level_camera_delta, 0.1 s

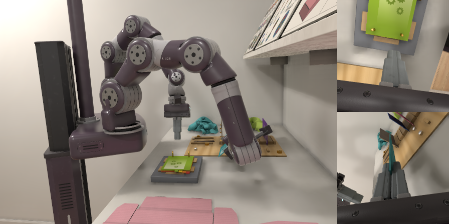R 207 259 873, 11 18 98, 64 74 -20, 6. L 19 257 984, -5 97 -25, -98 0 20, 0. Base. Camera 356, -1 16 99, 100 6 0

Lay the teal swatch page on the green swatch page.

R444504472507500541494 L500500500500500500500 B500500500
